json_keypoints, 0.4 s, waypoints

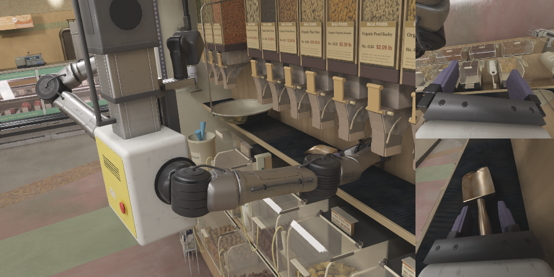R 741 -87 430, 8 92 -38, 99 -5 9, 50. L 150 380 716, -1 0 -100, 49 87 0, 94. Base. Camera -319 -1004 995, 45 83 -32, 86 -50 -10
{"right": {"points": [731.1, -197.2, 475.9, 706.0, -84.9, 427.0, 775.7, -88.5, 433.1]}, "left": {"points": [150.2, 380.0, 835.9, 177.7, 429.7, 715.8, 121.4, 330.6, 716.0]}, "base": [0.0, 0.0, 0.000]}

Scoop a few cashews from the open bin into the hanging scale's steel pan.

{"right": {"points": [731.3, -185.9, 473.3, 707.1, -75.6, 419.8, 776.7, -79.4, 426.1]}, "left": {"points": [150.3, 380.1, 835.7, 177.8, 429.9, 715.7, 121.5, 330.7, 715.8]}}
